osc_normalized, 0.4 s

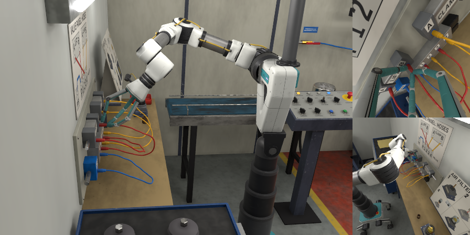R 659 123 1109, 67 18 -72, -69 -19 -70, 13, tips 0 -18 199, 3 10 197, -7 8 197. Base. Camera 427 1265 1656, -2 -91 -41, -100 0 4

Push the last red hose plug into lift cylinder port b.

[0.008, 0.000, -0.007, 0.000, 0.000, 0.000, 0.82, 0.000, 0.000, 0.000, 0.000, 0.000, 0.000, 0.000, 0.000, 0.000, 0.000, 0.000, 0.000]
